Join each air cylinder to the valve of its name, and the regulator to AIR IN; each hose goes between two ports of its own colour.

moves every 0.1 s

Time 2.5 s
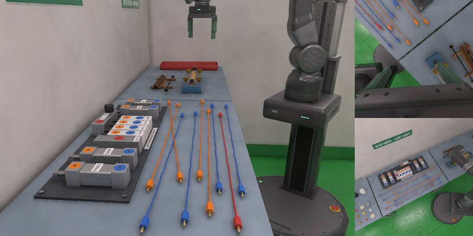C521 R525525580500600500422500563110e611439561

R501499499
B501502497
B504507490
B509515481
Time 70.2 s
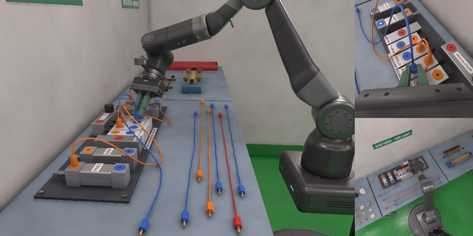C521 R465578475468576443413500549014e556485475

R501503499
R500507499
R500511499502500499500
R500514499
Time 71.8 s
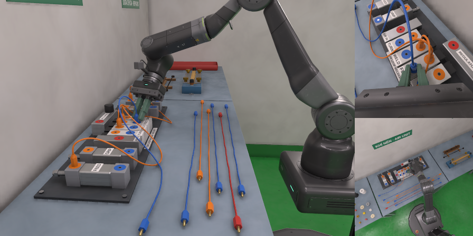C521 R465582475468576444413500550014e555485475

hold
hold
R501494500499500501510
hold
hold
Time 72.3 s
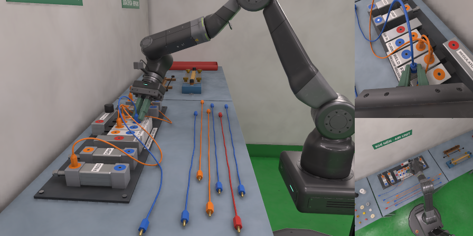C521 R465582475469576444413501549014e555485475

hold
hold
R500502499
R501497500
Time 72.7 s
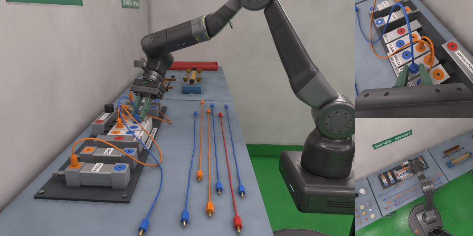C521 R465580475468576443413500550024e556485475

R503490503
R505480506500502499500
R506470508499505496500
R506463508497508492500
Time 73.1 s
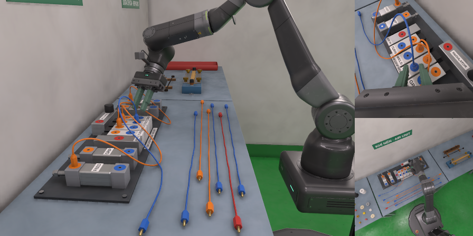C521 R466572478468576444415503553024e560482475

R505461507496511490500
R504461504496512488500
R504461502496512487500
R504464499495513487500
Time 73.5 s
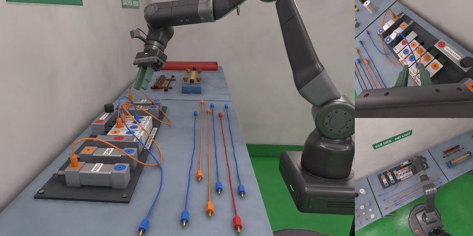C521 R468555480472578444428521566024e565479474

R504468495495513488500
R504473489495513488500
R505479483495513487500
R506485476495513487500
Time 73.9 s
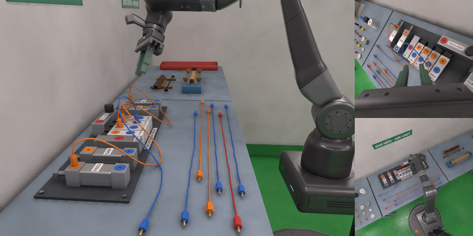C521 R470543476476579444449538577024e568477471

R506491470496513488500
R506495466496513488500
R507498463495513487500
R507501461495513487500
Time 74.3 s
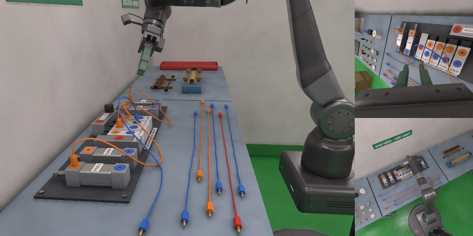C521 R472541461480580443474551582024e571475465

R507501460495513488500
R507501460495513488500
R507501460495513487500
R507501460495513487500
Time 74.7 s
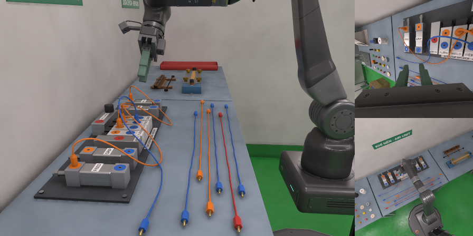C521 R475541443484579441501560580024e574473459

R507500461495513488500
R507500461495513488500
R507500461495513487500
R507501460495512487500
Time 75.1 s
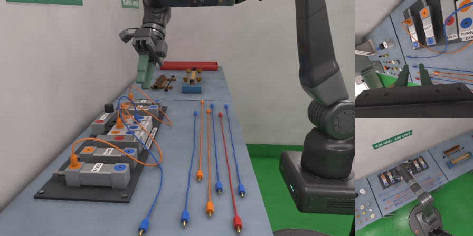C521 R477542426487578438529562573024e576472454

R507501460496513488500
R507500461496513488500
R507499461495513488500
R506501462495513487500
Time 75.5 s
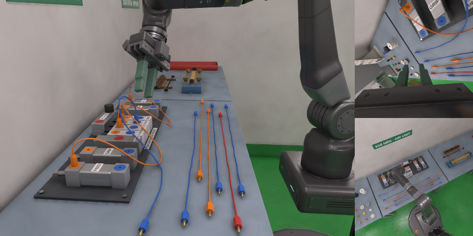C521 R480542410489576436551559562024e577472449

R506503463495513487500
R506506465495513488500
R506509469495513488500
R506514473495513488500
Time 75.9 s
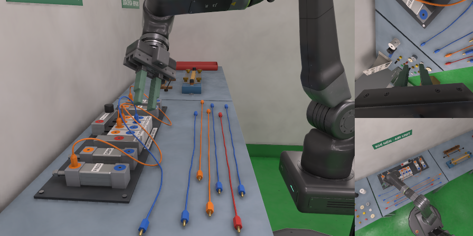C521 R482545392491573433575549543024e576473445

R505518477495513488500
R505522480495513488500
R504526484495513488500
R503531487495513487500
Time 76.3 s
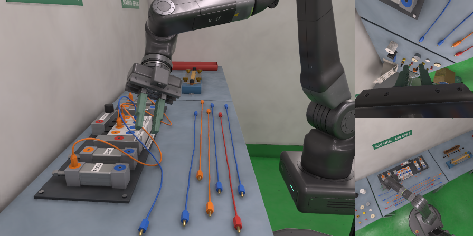C521 R484556383490570429590536523024e573474441

R503535490495513487500
R503537493496513488500
R503537493496513488500
R502535493495513488500
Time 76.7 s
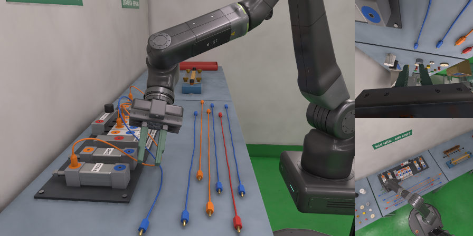C521 R485572379489567427598518502024e567478438

R501533493495513488500
R501526494496511489500
R501517496497508492500
R501508498498505496500
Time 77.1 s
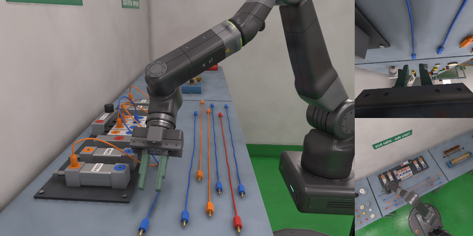C521 R485584376488564424599501485024e560482436

hold
hold
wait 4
R501498501
hold
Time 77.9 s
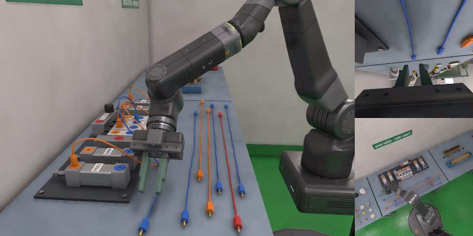C521 R485585376487564424599500483024e560483436

R501499501
hold
R501500500
R500503494
R498508487
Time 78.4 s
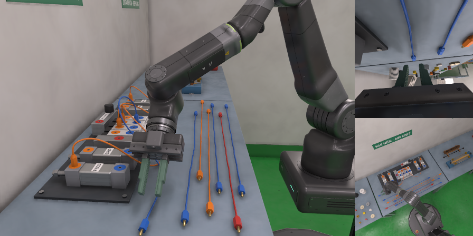C521 R485586374487564424599500483024e559483435

R497512481
R496514478
R497513482
R499512489
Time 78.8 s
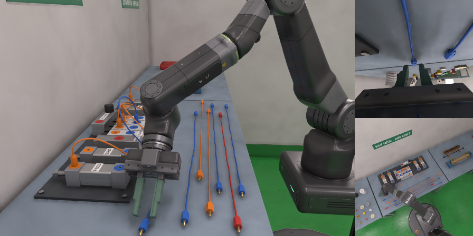C521 R483592366487564424599500483024e555488430

R500509494500500500500
R500507497
R501503499
hold
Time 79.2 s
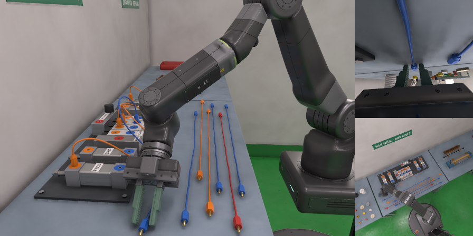C521 R483595364487564424599500483024e553490428

hold
hold
R501499501500500500476
hold
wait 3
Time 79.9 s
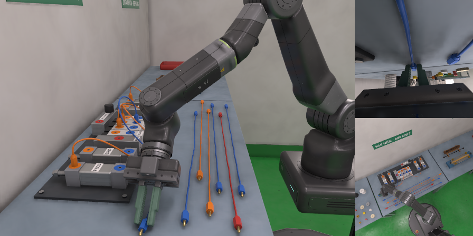C521 R483595364487564424599500483015e553490428

hold
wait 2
R501490503501499501500
R501481506503499501500
R501473509507497502500
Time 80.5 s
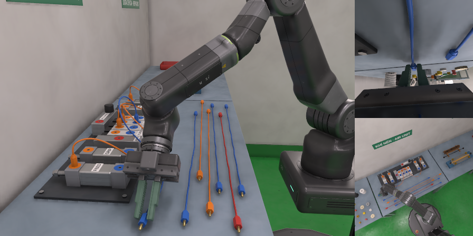C521 R483591365488566426599501484014e556487429

R501469511510495503500
R499468511512494504500
R498471510514494505500
R497474510516493505500
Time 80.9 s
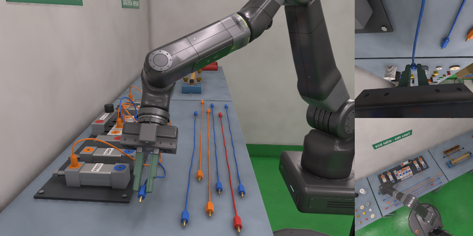C521 R482580369489576436599507492014e564482430

R497475511516492505500
R497475510516492505500
R497475510516493506500
R496476511516493506500
